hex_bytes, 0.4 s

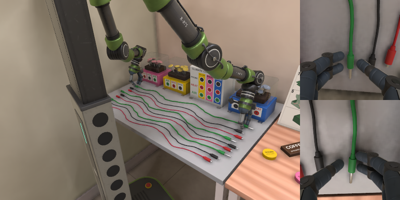R 407 682 888, 4 100 1, 64 -3 76, 21, tips 0 -19 145, 12 19 147, -12 18 147. L -164 668 1456, 1 100 5, -74 4 -67, 21, tips 0 20 146, 12 -18 147, -12 -18 147. Base. Camera 701, -5 49 87, 100 10 0

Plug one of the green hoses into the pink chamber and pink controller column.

80A8248387F97EA885D538008008008008008008008008008058078A77DC7F47DFD4F800800800800800800800800800800800800
